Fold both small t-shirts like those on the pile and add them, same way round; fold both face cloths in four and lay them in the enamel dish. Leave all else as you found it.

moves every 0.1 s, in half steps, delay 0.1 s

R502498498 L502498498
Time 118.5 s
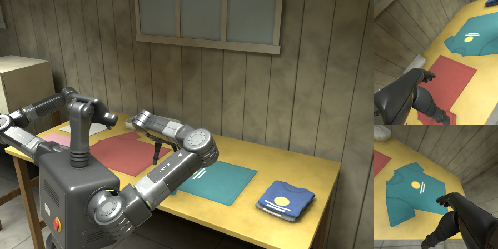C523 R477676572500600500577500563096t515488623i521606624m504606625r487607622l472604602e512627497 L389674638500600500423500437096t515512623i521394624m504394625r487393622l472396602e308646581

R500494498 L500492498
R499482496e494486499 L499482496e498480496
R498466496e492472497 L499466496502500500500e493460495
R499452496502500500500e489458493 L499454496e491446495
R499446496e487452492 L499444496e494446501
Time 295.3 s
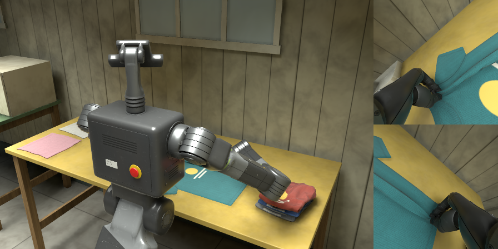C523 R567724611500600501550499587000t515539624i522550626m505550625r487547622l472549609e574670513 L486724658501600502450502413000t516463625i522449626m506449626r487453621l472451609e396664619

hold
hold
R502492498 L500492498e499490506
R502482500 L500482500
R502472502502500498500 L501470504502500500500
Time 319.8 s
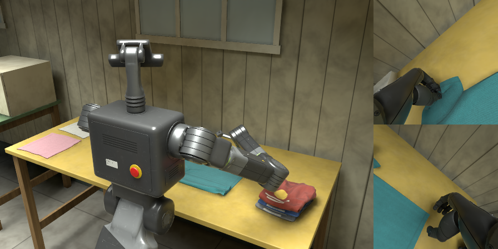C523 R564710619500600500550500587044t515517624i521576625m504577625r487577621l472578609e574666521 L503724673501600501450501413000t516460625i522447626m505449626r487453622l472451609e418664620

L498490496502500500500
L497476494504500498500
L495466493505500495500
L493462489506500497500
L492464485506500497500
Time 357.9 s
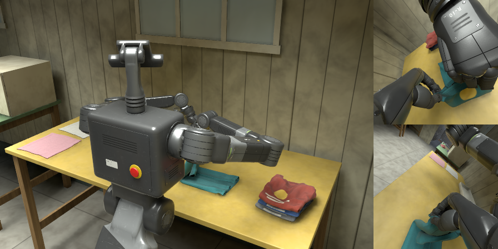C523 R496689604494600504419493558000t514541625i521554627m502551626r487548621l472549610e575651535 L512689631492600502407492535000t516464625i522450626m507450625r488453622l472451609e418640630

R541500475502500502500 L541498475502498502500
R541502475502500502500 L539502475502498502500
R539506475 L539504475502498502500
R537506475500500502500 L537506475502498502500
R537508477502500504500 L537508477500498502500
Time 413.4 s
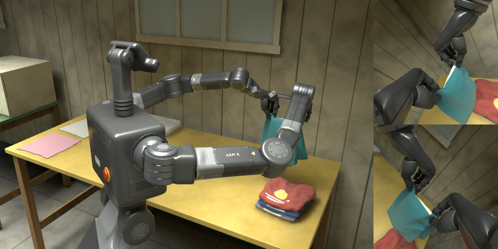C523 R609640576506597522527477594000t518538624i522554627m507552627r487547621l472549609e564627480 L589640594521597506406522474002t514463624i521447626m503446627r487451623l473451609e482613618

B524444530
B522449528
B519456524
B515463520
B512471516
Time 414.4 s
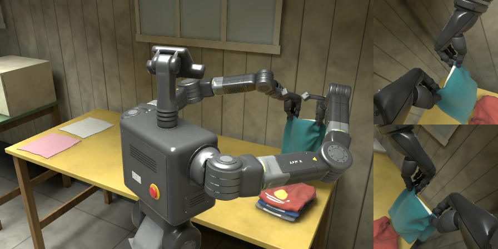C523 R630640576503597522514478596000t519538624i522554627m507552627r487547621l472549609e602627475 L608639592521597508410522462002t514463624i521447626m503446627r487451623l473451609e501613600

hold
hold
hold
hold
hold
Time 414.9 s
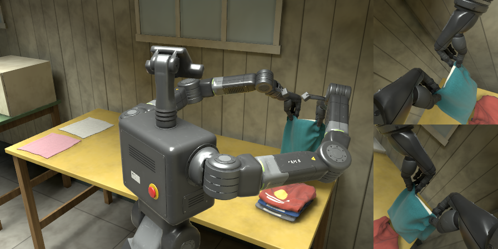C523 R631640576503597522515478596000t519538624i522554627m507552627r487547621l472549609e602627474 L609640591520598508410522462002t514463624i521447626m503446627r487451623l473451609e501613599

hold
hold
hold
hold
hold
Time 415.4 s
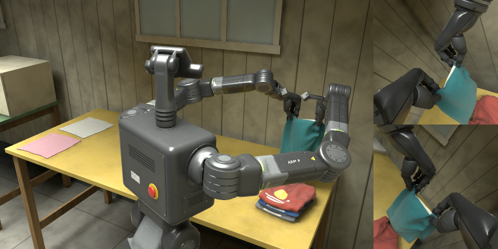C523 R631640576503597522515478596000t519538624i522554627m507552627r487547621l472549609e602627474 L609640591521598508410522462002t514463624i521447626m503446627r487451623l473451609e501613599

hold
hold
hold
hold
hold
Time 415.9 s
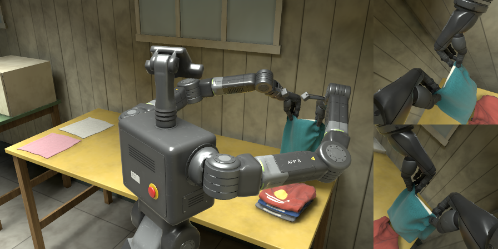C523 R631640576503597522515478596000t519538624i522554627m507552627r487547621l472549609e602627474 L609640591521597508410522462002t514463624i521447626m503446627r487451623l473451609e501613599

hold
hold
hold
hold
hold
hold
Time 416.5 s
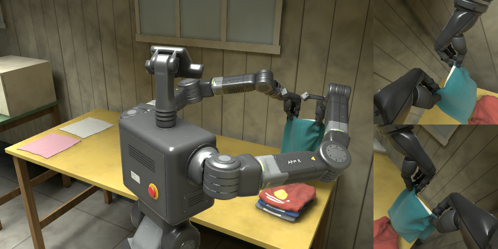C523 R631640576503597522515478596000t519538624i522554627m507552627r487547621l472549609e602627474 L609640591521597508410522462002t514463624i521447626m503446627r487451623l473451609e501613599

hold
hold
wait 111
R496504501 L496504501
R494508503 L494510503
R492514503 L493514505
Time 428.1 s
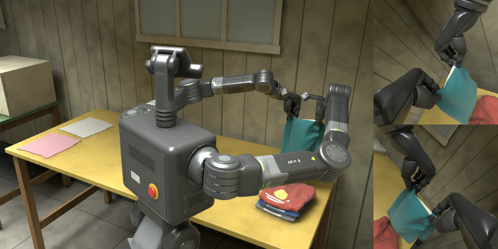C523 R630641576503597522515478596000t519538624i522554627m507552627r487547621l472549609e602628475 L609640591521597508410522462002t514463624i521447626m503446627r487451623l473451609e501614600

R492514503 L493514505
R492516503 L493514505
R492516503 L494516503
R492518503 L494518503500502500500
R494518503500502500500 L494518503
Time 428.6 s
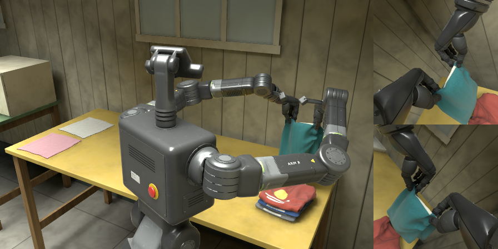C523 R629645577503597522515478596000t519538624i522554627m507552627r487547621l472549609e602631474 L608645593521597508410522462002t514463624i521447626m503446627r487451623l473451609e500616601

R494518503 L494520503
R494520501 L494520503
R496522501 L496522502
R498524500 L496524501
R498526500 L498526498
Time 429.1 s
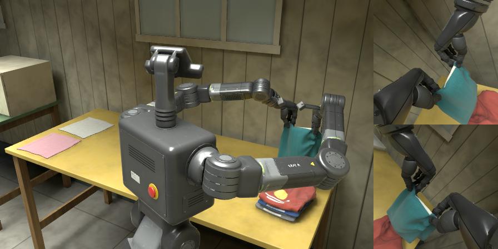C523 R629651578503597522516478596000t519538624i522554627m507552627r487547621l472549609e602634474 L607651594521598508410522462002t514463624i521447626m503446627r487451623l473451609e499620602

R498526500 L498526500
R498526500 L498528500
R498528498 L498528500
R496528499 L498526498e500508500
R496524497 L495524495
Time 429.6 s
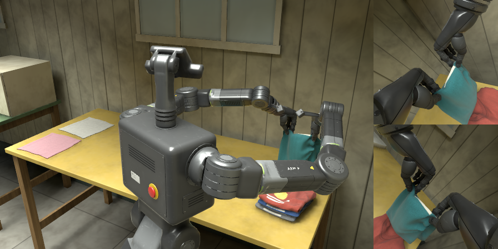C523 R629659578503597522516478596000t519538624i522554627m507552627r487547621l472549609e601638473 L607658594521598508410522462002t514463624i521447626m503446627r487451623l473451609e498623602

R491524489 L491522489
R486520482 L486522482
R481518476 L483520478
R481516474 L481516476
R481514474e504508469 L481514476
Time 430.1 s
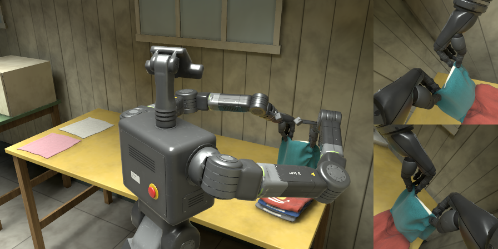C523 R626665575503597522516478596000t519538624i522554627m507552627r487547621l472549609e602643467 L605664590521597508410522462002t514463624i521447626m503446627r487451623l473451609e497626603

R481514474 L479514475
R481514474 L478514473
R478516473 L478514473
R478516473 L480514472
R479516475 L481518474
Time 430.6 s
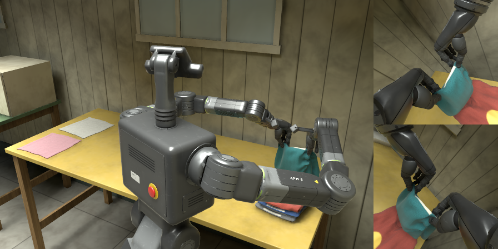C523 R621669568504597522516477596000t519538624i522554627m507552627r487547621l472549609e603645459 L600668584521597508410522462002t514463624i521447626m503446627r487451623l473451609e495629604

R481518476 L481520476
R483518476 L481520476
R481520476 L481520476
R483520476 L483520478
R488512485 L488510485
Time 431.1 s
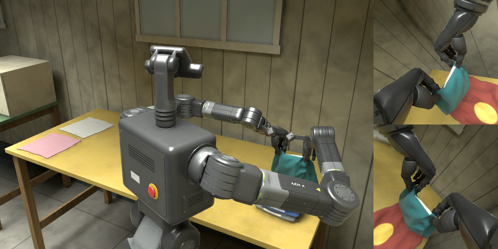C523 R617674562503597522516477596000t519538624i522554627m507552627r487547621l472549609e602649451 L595674577521598508410522462002t514463624i521447626m503446627r487451623l473451609e494633604

hold
hold
hold
hold
L498498498
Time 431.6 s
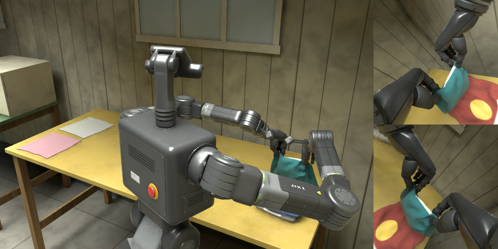C523 R616676561503597522516478596000t519538624i522554627m507552627r487547621l472549609e602649451 L595675576521598508410522462002t514463624i521447626m503446627r487451623l473451609e494633604

R496496499
hold
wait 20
R493498493 L493498493e502494500
R488500487 L488500485e498494502
R483500480 L483502480
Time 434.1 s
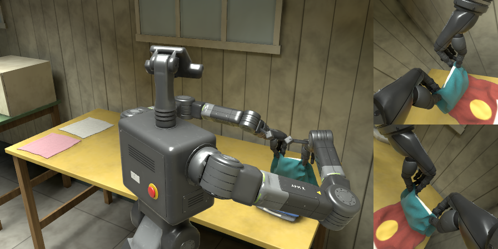C523 R616676560503597522516478596000t519538624i522554627m507552627r487547621l472549609e602649449 L594675575521598508410522462002t514463624i521447626m503446627r487451623l473451609e494632604

R481502476 L481502478
R481504474 L481504474
R478508473 L480506472
R478508473 L478510471
R478510471 L478512471
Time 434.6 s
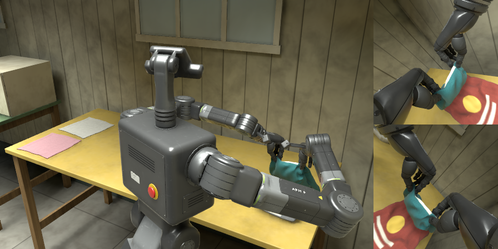C523 R611677554504597522516477596000t519538624i522554627m507552627r487547621l472549609e602651442 L590677569521597508410522462002t514463624i521447626m503446627r487451623l473451609e494634604

R480512472 L478512473
R479514475 L481514474
R481514476 L481516476
R483514480 L483516478
R486514482 L486514482e504504498
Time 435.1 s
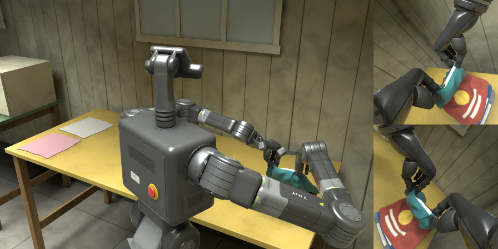C523 R607681547503597522516477596000t519538624i522554627m507552627r487547621l472549609e600652435 L585681562521598508410522462002t514463624i521447626m503446627r487451623l473451609e494638603

R486512486e498498484 L488510485
L493504493
L496500497
hold
hold
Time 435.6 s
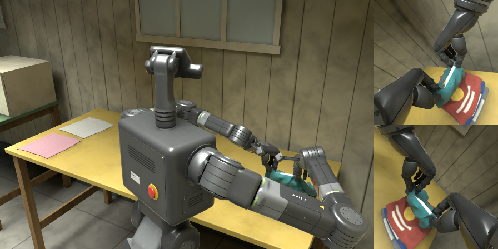C523 R605683545503597522516478596000t519538624i522554627m507552627r487547621l472549609e600652433 L584683560520598508410522462002t514463624i521447626m503446627r487451623l473451609e495638603

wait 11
R496504497 L494504497
R491512493 L491512495
R489518489 L489518491
R491518489 L489520489
R491522489 L491522489
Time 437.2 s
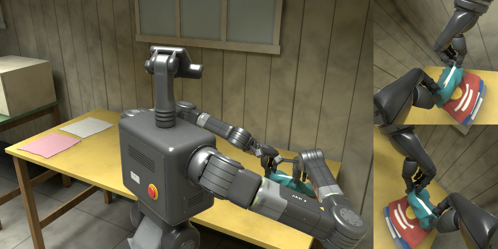C523 R604686543503597522516478596000t519538624i522554627m507552627r487547621l472549609e599653431 L582686559520598508410522462002t514463624i521447626m503446627r487451623l473451609e495640603

R489526489 L491526489
R489528489 L489530489
R489530489 L489530489
R489532489 L489530489
R491532491 L491532489e501516494
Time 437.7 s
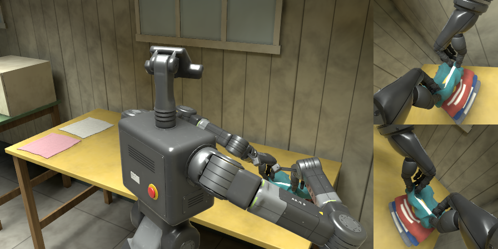C523 R602694540503597522515478596000t519538624i522554627m507552627r487547621l472549609e597656428 L580694556520598508410522462002t514463624i521447626m503446627r487451623l473451609e494646601

R491530493 L493532493
R493530493 L493530495
R493528495 L494528497
R496526497 L494524497
R496520499 L496522497
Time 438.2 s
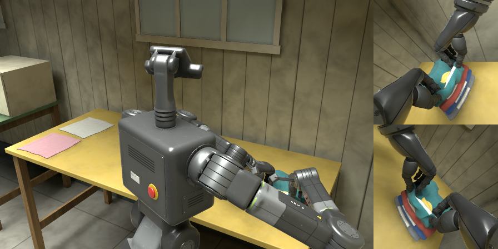C523 R601702539503597522515478596000t519538624i522554627m507552627r487547621l472549609e595659426 L579702554520598508410522462002t514463624i521447626m503446627r487451623l473451609e494650600

R496516499 L496516499
R496508499 L496510499
hold
R498498500
hold
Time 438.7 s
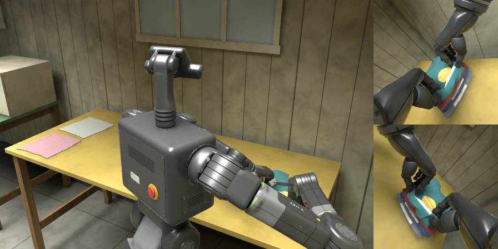C523 R600705538503597522515478596000t519538624i522554627m507552627r487547621l472549609e595660426 L579705554520598508410522462002t514463624i521447626m503446627r487451623l473451609e494652599

hold
hold
hold
hold
hold
hold
hold
hold
L498498500
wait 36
R498496502 L499498504
R501496506 L501496506
R503496508 L503496508
R503496510 L503496508
R503496510 L503496510
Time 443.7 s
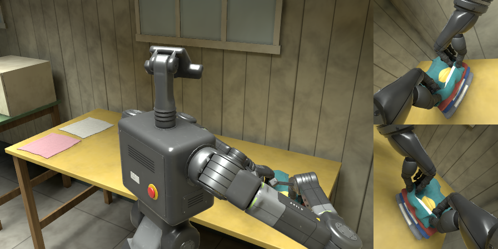C523 R601705539503597522516478596000t519538624i522554627m507552627r487547621l472549609e595660428 L580705555520598508410522462002t514463624i521447626m503446627r487451623l473451609e494651599

R501496508 L501496510
R501496506 L501496508
R501496506 L501496506
Le504492501
L498498502
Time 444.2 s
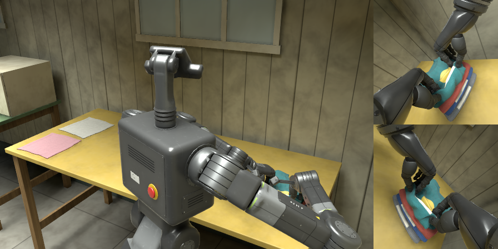C523 R602704541503597522515478596000t519538624i522554627m507552627r487547621l472549609e595660429 L581704556520598508410522462002t514463624i521447626m503446627r487451623l473451609e493650600

hold
hold
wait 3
L498498502
hold
L496498502
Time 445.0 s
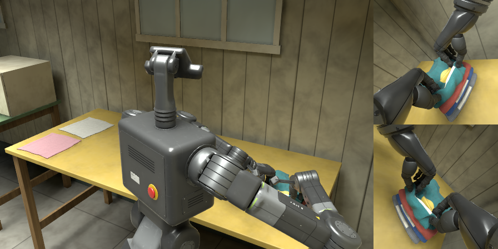C523 R602704541503597522515478596000t519538624i522554627m507552627r487547621l472549609e595660429 L581704557520598508410522462002t514463624i521447626m503446627r487451623l473451609e494650600

hold
hold
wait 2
Rt502537480i497475488m498488493r500503501l500502500 L496498499t506462479i498523489m501512493r500500499l499498500
R496496497t499516492i499495498m497501497r500509501l498510501 L496496497t503482492i499504498m501499497r500489500l497490501
R495494495t497491499i500514500m497517499r499520502l499522501 L494496497t501508499i500486499m501487499r499480500l498478501
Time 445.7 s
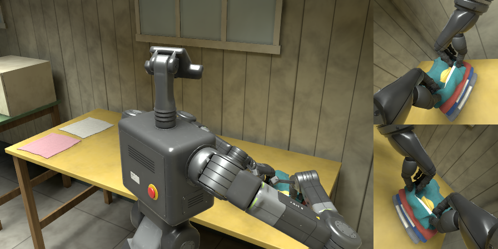C523 R602704541503597522515478596000t518539624i521555627m506553626r487550622l472552610e595660429 L580704557520598508410522462002t514462624i521446627m502445626r487448622l472448610e493650600

R495494495t497481500i499518499m498520499r500520500l500522500 L494496497t501518500i500480499m501484499r500481500l501477500
R495494495t497476501i499520498m499519499 L492494497t501523501i500480498m501483499r501489499l502484499
R495496495t498485501i500511498m499509500r501509498l501508499 L492494497t500515501i500488499r501491499l501492499
R497494492t499495500i500503499m500503500r500506499l501504499 L491494495t500505500i500497500m500495500l501497499
R497494492t500501500 L493494495t500499500
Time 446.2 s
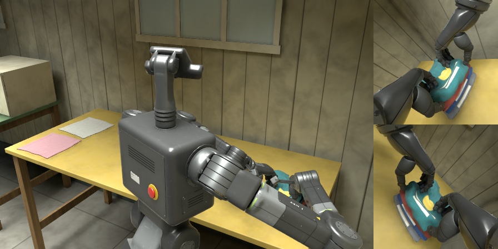C523 R602704539503597522515478596043t515518624i521575625m504575625r488573621l472576609e595659427 L579704556520598508410522462043t515483624i521424625m504425625r487426622l472424609e493650601

R495492495 L494492497m500501500
R495492495r500501500 L492492497i500501500m500501500l500499500
R497492492 L490492497
R497492492 L489492495
R495490493 L491490495
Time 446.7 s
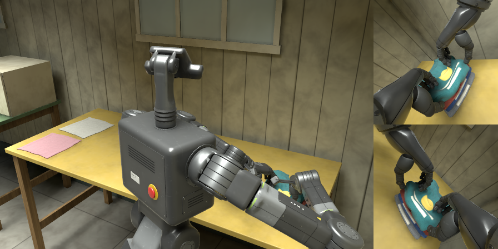C523 R601702538503597522515478596041t515519624i521575625m504575625r487575621l472577609e595658426 L578702555520598508410522462040t515481624i521425625m504426625r487425621l473423609e493650601

R495490493 L492490497
R497488492 L490490497
R497488490 L489488495
R495484491 L489484495
R495482491 L489482495
